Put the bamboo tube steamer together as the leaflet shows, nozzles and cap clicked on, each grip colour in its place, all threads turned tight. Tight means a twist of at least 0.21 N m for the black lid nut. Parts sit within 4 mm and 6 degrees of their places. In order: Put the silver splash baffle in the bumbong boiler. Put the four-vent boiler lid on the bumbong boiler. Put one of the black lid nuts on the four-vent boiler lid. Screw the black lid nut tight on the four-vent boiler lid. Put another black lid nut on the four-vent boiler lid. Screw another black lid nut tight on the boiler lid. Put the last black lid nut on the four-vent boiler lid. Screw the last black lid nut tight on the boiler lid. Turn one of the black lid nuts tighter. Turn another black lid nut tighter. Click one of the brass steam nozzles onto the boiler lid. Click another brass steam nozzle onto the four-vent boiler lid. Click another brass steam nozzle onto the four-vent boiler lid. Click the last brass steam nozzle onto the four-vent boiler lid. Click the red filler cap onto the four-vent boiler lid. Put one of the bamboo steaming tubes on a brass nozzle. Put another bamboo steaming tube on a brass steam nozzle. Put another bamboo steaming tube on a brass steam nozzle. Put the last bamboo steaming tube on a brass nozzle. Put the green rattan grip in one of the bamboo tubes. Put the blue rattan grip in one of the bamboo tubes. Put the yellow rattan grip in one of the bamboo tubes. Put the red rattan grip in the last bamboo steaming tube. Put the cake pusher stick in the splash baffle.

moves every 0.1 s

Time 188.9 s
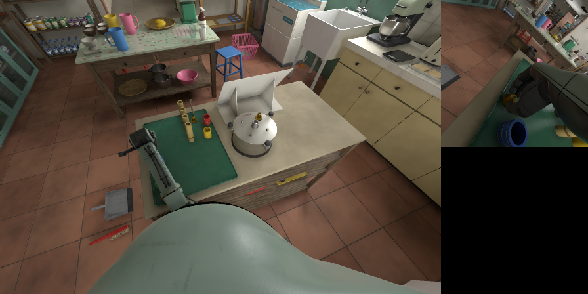C554 R408683377501600499458501591022t520536649i531577650m508576650r487548579e471656285 E491554

R500505500t500504500i500495500m500494500
Rt500505500i500495500m500494500
R500501500t500505500i500495500m500499499
Rt500500499i500495500
Rt500506498i500498499m499495498
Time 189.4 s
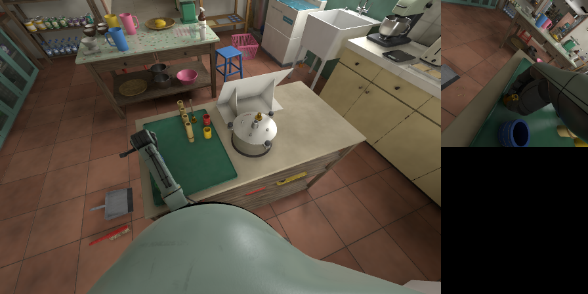C554 R408684377500600500458500591014t520539649i531571651m509572650r487548579e471656285 E491554

Rt501513496i499495498m499491497r500500497
Rt502517495i499494497m499491497r500500496
hold
Rr500500497
Rt501514496i498493498r500500497
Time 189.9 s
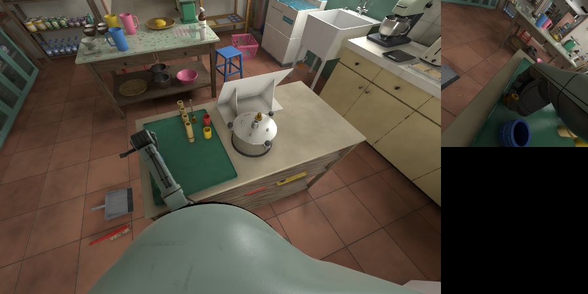C554 R408684377500600500458500591010t520541648i531571650m507569650r487548575e471656285 E491554

R500498500r500500497
R501490500m500494498r500501497
R502479500r500501497
R507466502500501500500t501515495m500493497r500501497
R514457504500503500500i498491497m500495498r500501497
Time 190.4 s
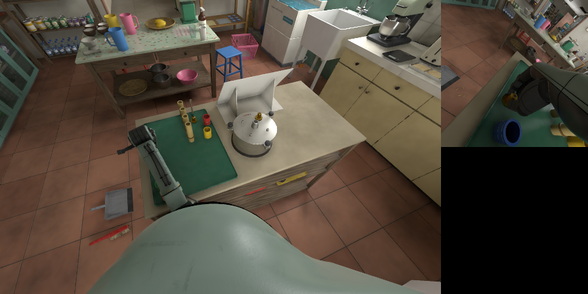C554 R410676377500600500459500591010t519541648i531572650m507567649r487549570e470655287 E491554

R523457507500505500500t502517495i498489496m500495498
R532460509500506500500t502518494i498487495m500495498r500502498
R539466511499507500500t502519494m500494498
R544473512499508499500
R547478513500508499500
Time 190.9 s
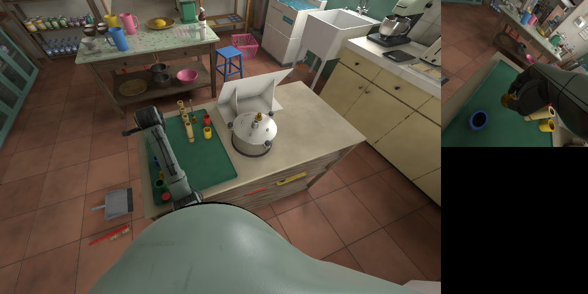C554 R428656382500600500470500595008t519542648i532572650m508567650r487552567e473652295 E491554

R549482513500507499500
R550485513499507500500
R550488513499507500500
R550491513500507499500
R551492514500507499500
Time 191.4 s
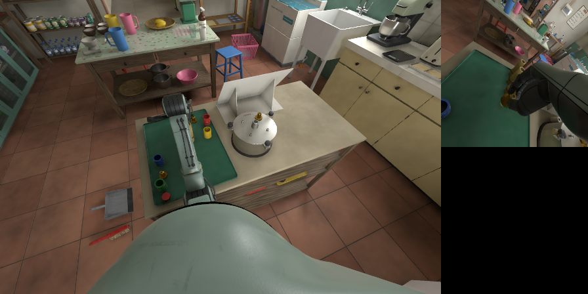C554 R455648389500600500483500599008t519542648i532572650m508567650r487552567e482650301 E491554

R550494513500507499500
R551495513500508499500
R551495514500508500500t504519493i497486495m500495497
R551494514500507500500
R550494513500507499500
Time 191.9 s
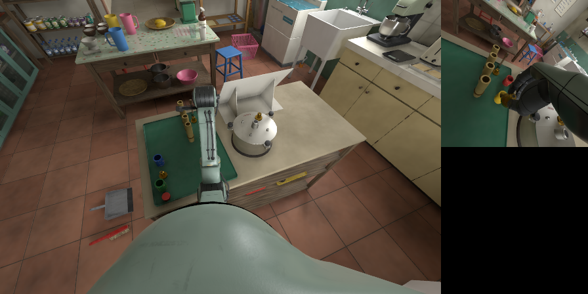C554 R484645397499600499497501600008t519542648i532572650m508567649r487552567e494648306 E491554

R550495513500507499500
R550495513500507499500
R551494513501508499500
R550495513501508500500
R549496513500507500500
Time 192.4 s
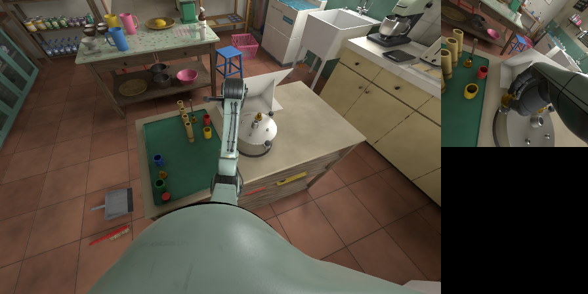C554 R512643404500600499511501599008t519542648i532572650m508567649r487552567e506644311 E491554

R547502513500507499500
R541508511501506499500
R526513506
R511515502t504518494i496485495m500496499
R502510500500501499500
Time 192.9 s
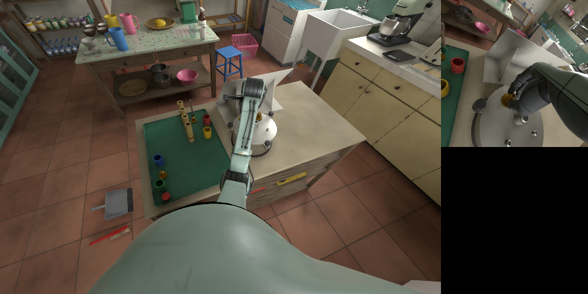C554 R529647409500600499519501598009t519542648i532573650m508567649r487552567e513642312 E491554

hold
hold
hold
hold
hold
hold
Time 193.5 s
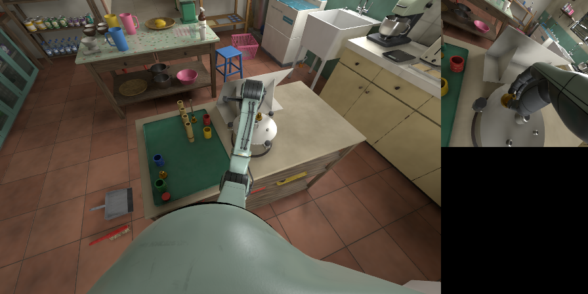C554 R530648409501600499520501598009t520542648i531573650m508567650r487552567e513642312 E491554

R500499500502500500500
R501498499504500500500
R501501498504500500500
R501504499504500500500
R500506500
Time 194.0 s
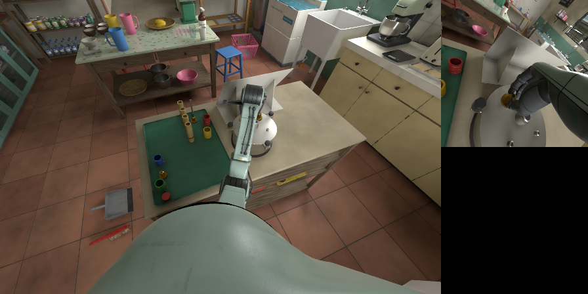C554 R530649408501600505520495598009t520542648i531573650m508567650r487552567e513645309 E491554

R500505500i497483494
R500506500
R500509499
R500511499
R500515500
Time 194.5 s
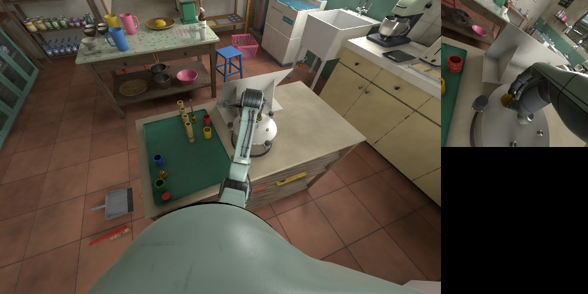C554 R530653409501600506520494598008t520542648i531573650m508567649r487552567e512647307 E491554

R500515500
R499516500
hold
Rt502519493i498489496m500493496
R500507500
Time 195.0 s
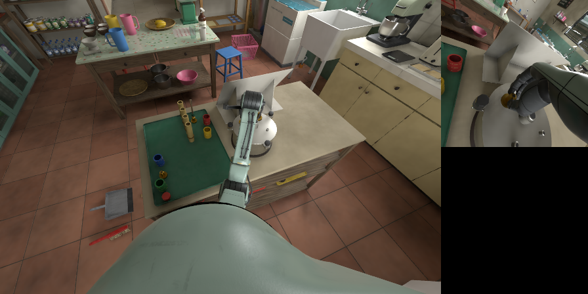C554 R530654409501600507520493598008t519542648i531573650m508567649r487552567e512648306 E491554

R500502500
R499499500
R499498500
R499497500
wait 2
R500499500
hold
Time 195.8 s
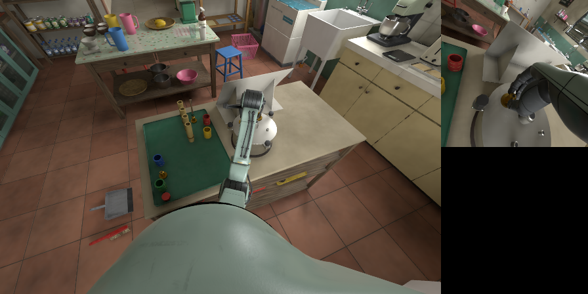C554 R530654408501600505520495598009t520542648i532573650m508567649r487552567e512647306 E491554

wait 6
R500500500t501513496i498492497m499494497
Rt500504499i499498499m500498499
Rt500499500i500501500m500501500
hold
Rt500499500i500501500m500501500
Rm500501500
Rt500497500i500503500m500504500
Rt500496500i500504500m500505500
Rm500505500
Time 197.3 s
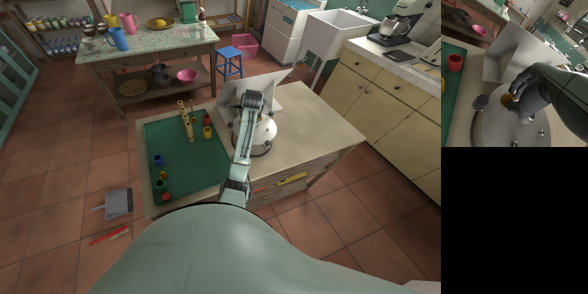C554 R530654408501600505520495598019t519537648i532578650m508572649r487552567e512647306 E491554

Rt500499500i499500500m500505500r500498504
Rr500497507
Rt500500501i499498500m500502501r500497508
Rr500499507
Rt500499500r500500505
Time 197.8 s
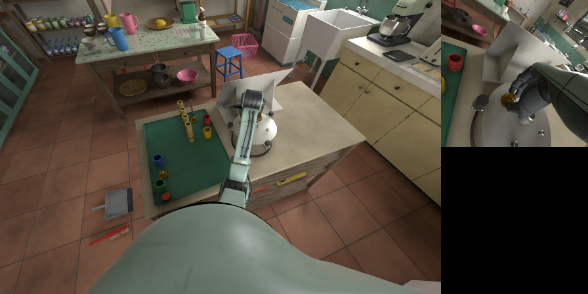C554 R530654408501600505520495598022t519536649i531577650m508577650r487548577e512647306 E491554

Rr500500504
R499497500t500499500m500501500
R497489498500499500500t500495500i500504500m500504500
R492481495500497500500t500492500i500507500m500508500
R480481488500492500500i500507500
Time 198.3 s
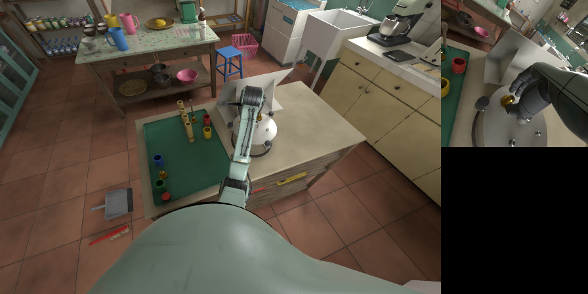C554 R527648407500600506516494599033t519530649i531582650m508582650r487548580e512646307 E491554

R468486481499488500500
R460495476499486500500
R457503475499485501500
R457509474498485501500
R458511474498485500500
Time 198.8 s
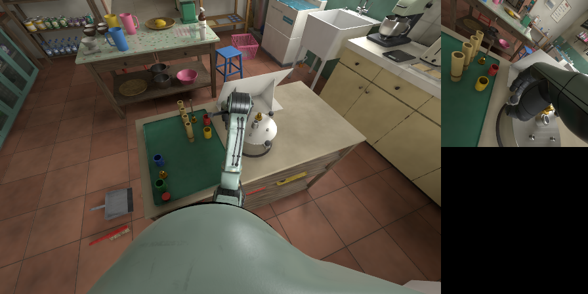C554 R505648393499600504489496599038t519528649i531585650m508585650r487548580e506651301 E491554

R458512474499485500500
R457512473499485501500
R457511474498484501500
R457511474498484500500
R457512474499485500500
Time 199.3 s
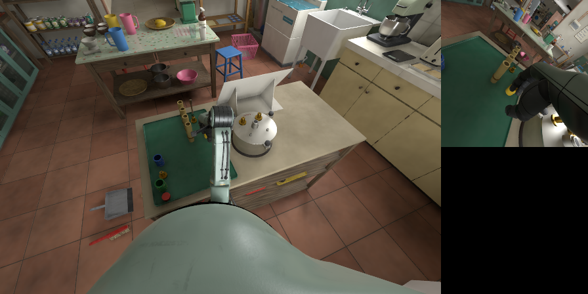C554 R482654379499600503461497592038t519528649i531585650m508585650r487548580e499657291 E491554

R457512474499485500500
R457511474499485500500
R457511474499485501500
R458511474499485501500
R458511474499485500500
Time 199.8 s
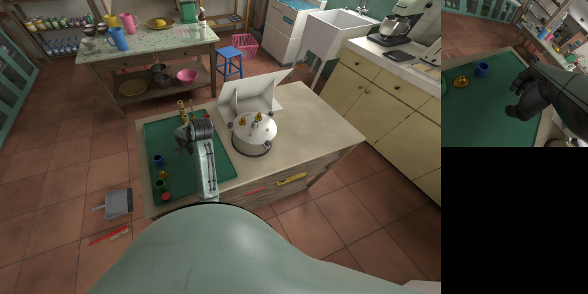C554 R458660364499600502437498577038t519528649i531585650m508585650r487548580e493661282 E491554

R458511474499485500500
R458511474499485500500
R458511474499485500500
R458512475499485500500
R462514477499486500500
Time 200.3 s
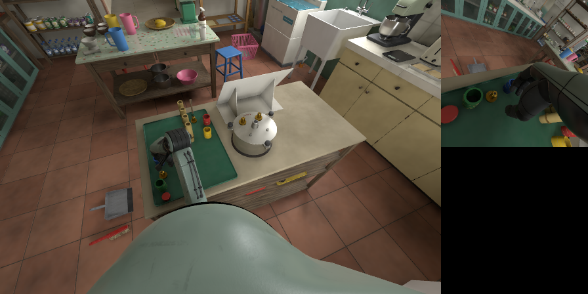C554 R435667350501600501417500556038t519528649i531585650m508585650r487548580e487663275 E491554

R468516480499488501500
R481517488499493501500
R493515496
R499509500500500501500
R501503500
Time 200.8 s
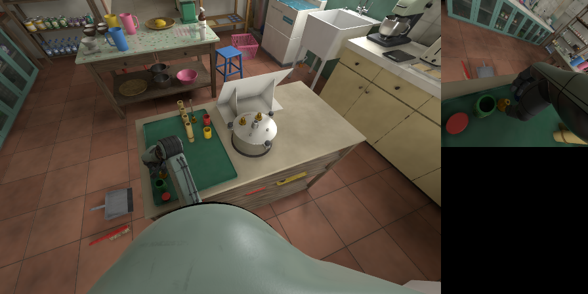C554 R428674346500600500413500549038t519528649i531585650m508585650r487548580e486664271 E491554

hold
hold
hold
R501506500t500503500i500496500m500497500
R501513499t500506500i500494500m500494500
R502518499i500494500
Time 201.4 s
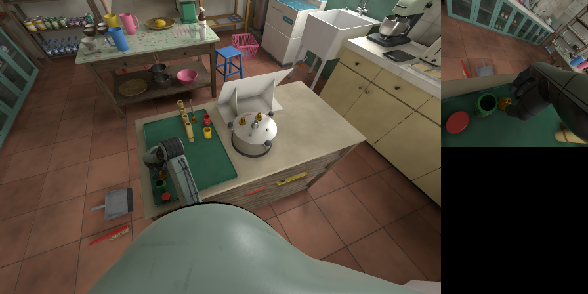C554 R428676346500600500413500549032t519530649i531581650m508582650r487548580e487665269 E491554

R501519499t500505500i500493500m500494500
R501516500t500504500i500494500m500494500
R501511500t500504500i500493500m500494500
R500505500t500504500i500493500m500494500
R500502500t500504500i500498499m500494499
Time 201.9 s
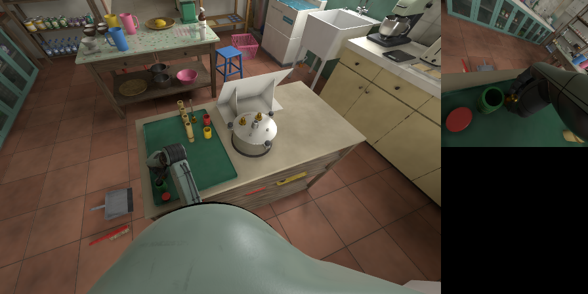C554 R429684346500600500413500549016t519537649i531572651m508573650r487548580e489665266 E491554

Rt500504500i500500499m500494499
Rt500504499i499496499m500498499
Rt501511497i499491498m500496498r500500497
Rt501514496i498490498m499494497r500500496
hold
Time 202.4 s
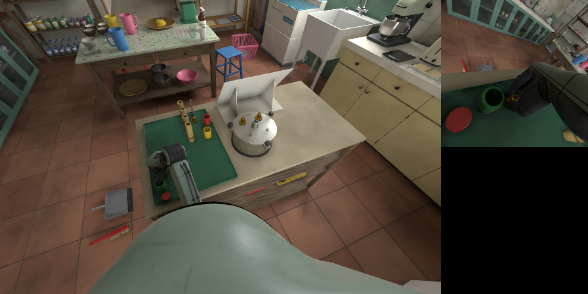C554 R429684346500600500413500549012t519539649i531569650m508570650r487548577e489665266 E491554

Rt501515495i498491497m500493497r500500496
R500500500m500493497
Rt502515495r500500497
R500498500t502516495i499491497r500501497
R502491500m500493497r500501497
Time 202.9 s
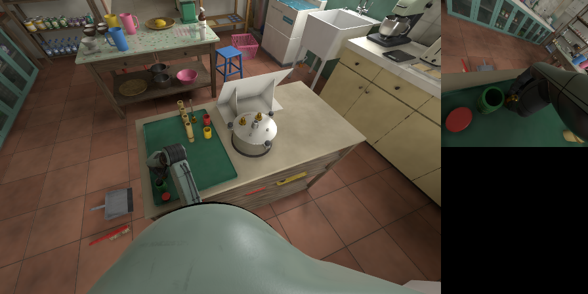C554 R429684346500600500413500549011t519539648i531569650m508570650r487549572e489665266 E491554

R505481502500502500500t502517495r500501497
R515473506500507500500i498491497m500492497r500501497
R527470510500511500500t502518494
R537474514500514500500t503520493i497490496m499490495r500501498
R543480516500515499500r500502499
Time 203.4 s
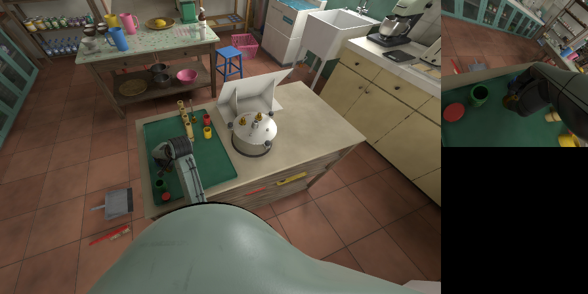C554 R440670350499600500421499561009t520540648i531567650m508571650r487550568e490665270 E491554

R546484517499515499500t501519494i498491497m499488495
R546487518499515500500i498492498
R547489518500515499500
R547489518500515499500
R547488518500515499500
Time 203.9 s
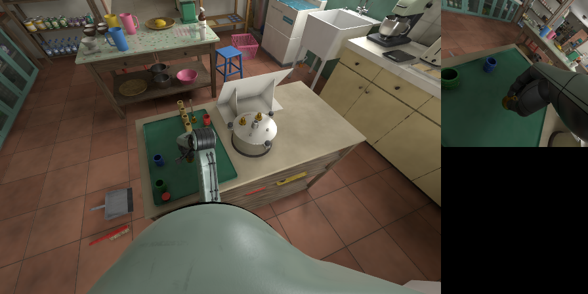C554 R465663359499600500442500581009t521540648i531566650m508571651r487552567e495664274 E491554

R547488518500515499500
R547489518500515499500
R547489518500515499500
R548488518500515499500
R547488518500514499500
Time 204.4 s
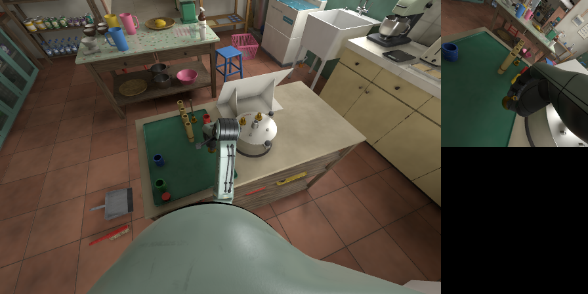C554 R492657369499600500467500594009t521540648i531566650m508571651r487552567e501661283 E491554

R547489518500515499500t499519494i499494497m499488494
R547489517500515499500
R547488517500515499500
R546488518501515499500
R546488518501515499500
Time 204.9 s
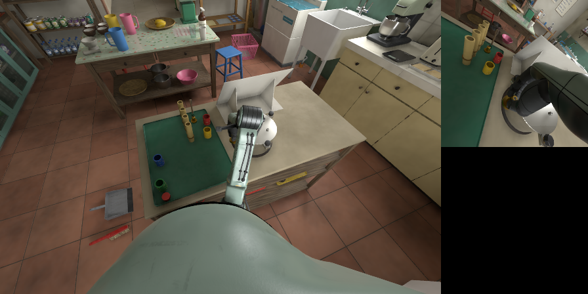C554 R518651379499600500495500600009t521541648i531566649m507571650r487552567e510656292 E491554

R547489518500515499500
R547489518500515499500
R546488517500515499500t498518494m500487494
R546488517501515499500
R546490518501514499500
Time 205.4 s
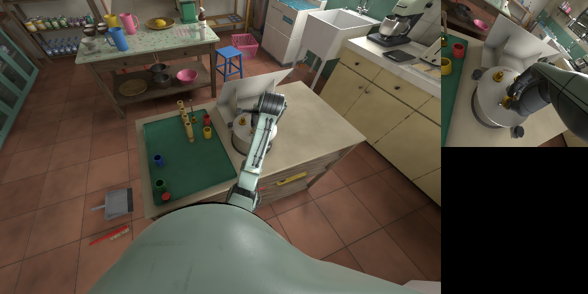C554 R543644388499600500523501597009t520541648i531566649m508571651r487552567e520648302 E491554

R544496517500513499500
R538503515500512499500
R524510510501508499500
R510513504
R501509501
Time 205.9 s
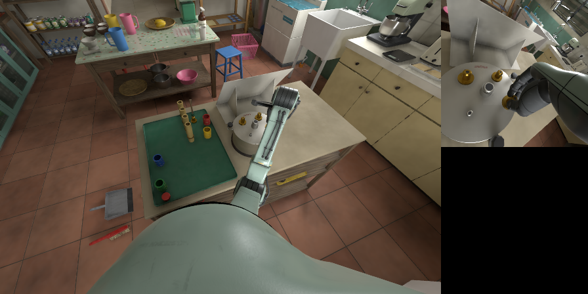C554 R560647395499600500540501592009t520541648i531566649m508571651r487552567e525644305 E491554

hold
R499501500
Rt497519493i498495498m500487493
hold
hold
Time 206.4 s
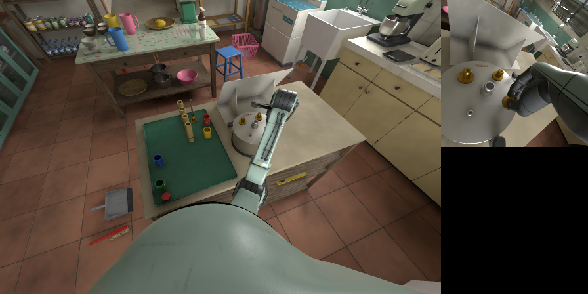C554 R560648395500600500539500592009t519541648i530566649m509572650r487552567e525645304 E491554

R500499500
hold
hold
hold
R499499500501500499500
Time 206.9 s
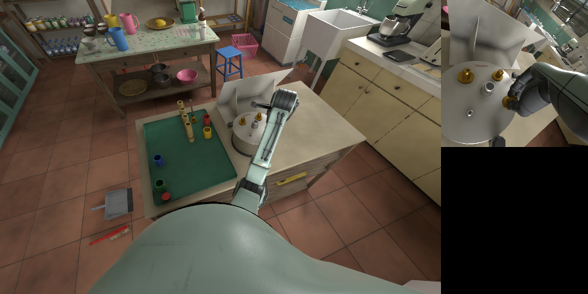C554 R560648395500600500539500592009t518541648i530565649m509572650r487552567e525645305 E491554

R498499501502500498500
R498501501502500498500
R499504501t500518494i499496499
R500506501501500499500
R500506500
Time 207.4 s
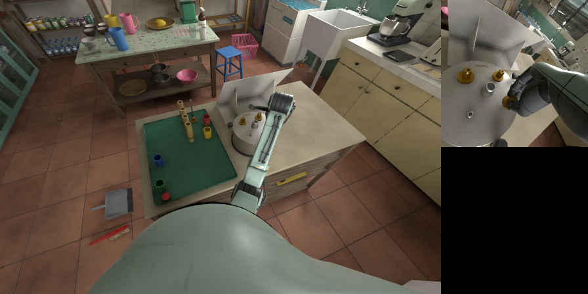C554 R560650395503600503539496592009t518541648i530566650m509572650r487552567e523647303 E491554

R499506500
R500508500m498485493
R501512500
R501515500
R501515500
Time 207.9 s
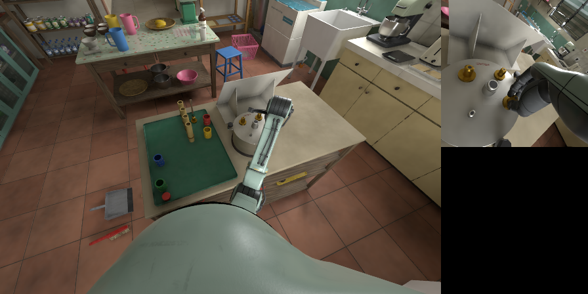C554 R560653396503600504539495592009t519541648i530566650m507572650r487552567e523648302 E491554

R501516500
hold
Rt503519494i499492497m501489496
R501506500
R501502500
R500499500
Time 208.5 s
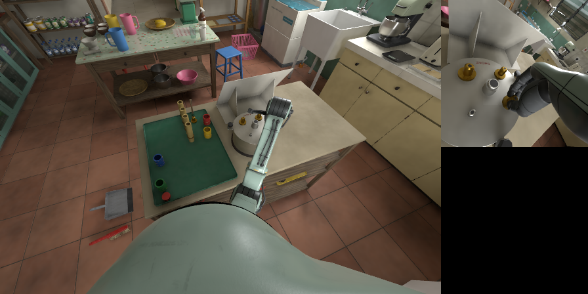C554 R560654396503600503539496592009t520540648i531565649m509571650r487552567e522648301 E491554

R500498500
R500497500
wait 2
R500498500t500510497i499496499m499494498
Rt500501500i500501500m500499500
Rt500499500m500501500
hold
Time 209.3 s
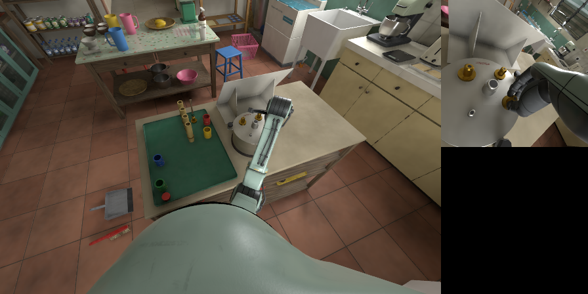C554 R560653395503600503539496592012t520538649i532566650m508572651r487552567e522648301 E491554

Rt500500499i500501500m500501500
Rt500500499i500501500m500501500
Rt500496500i500506500m500505500r500500501
Rt500495500i499510500m500505499r500498505
Rt500497500m500503499r500499506
Rt499500500r500499506
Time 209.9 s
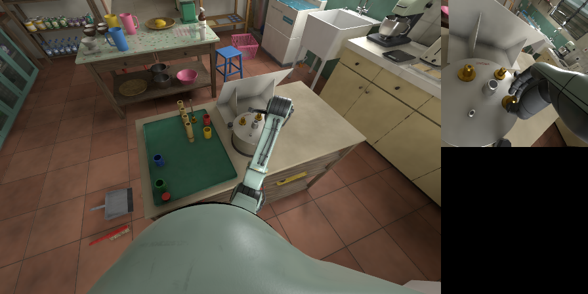C554 R560653395503600503539496592024t520533648i531576650m508578650r487550572e522648301 E491554

Rt500502500i500501500m500499500r500499506
Rr500498505
Rr500498504
hold
hold
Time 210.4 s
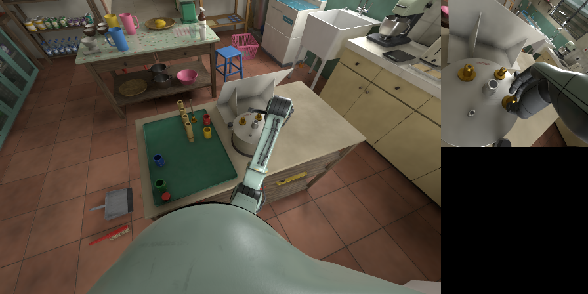C554 R560653395503600503539496592023t520535648i531577650m508577650r487548579e522648301 E491554

R497492500t500496500i500504500m500504500r500500501
R491483501501499501500t500492500i500508500m500508500
R477481502
R463484503502499502500
R454489504502499502500
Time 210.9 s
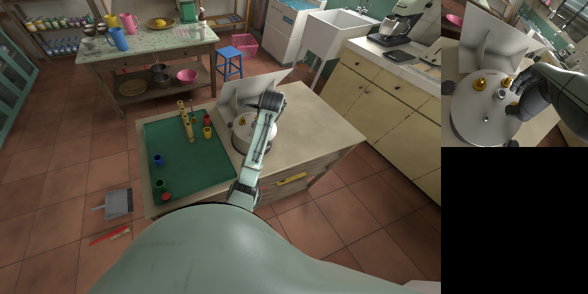C554 R547645397501600506538494592038t519528648i531585650m508585650r487548580e519647304 E491554

R451495504502498502500
R450498505503498503500
R450499506502499503500
R451499510502499503500
R452499514503498503500
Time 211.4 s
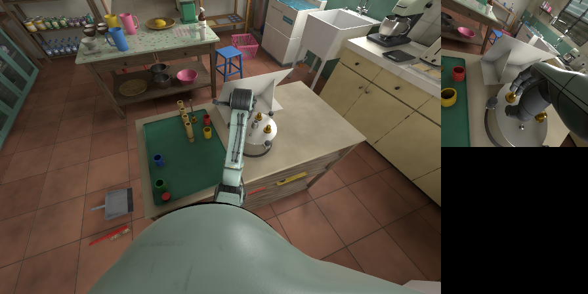C554 R520644401496599511536492593038t519527648i531585650m508585650r487548580e507649304 E491554

R453499517503498503500
R454498520502498503500
R457498524502498503500
R459499527503499503500
R460501530503499503500
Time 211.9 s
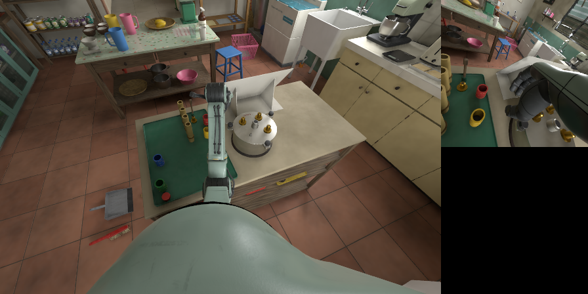C554 R495643414491598515534489593038t519527648i531585650m508585650r487548580e497646309 E491554

R462503531503498502500
R463508531503498502500
R463515530504499503500
R465522527504499503500
R468528524503498503500
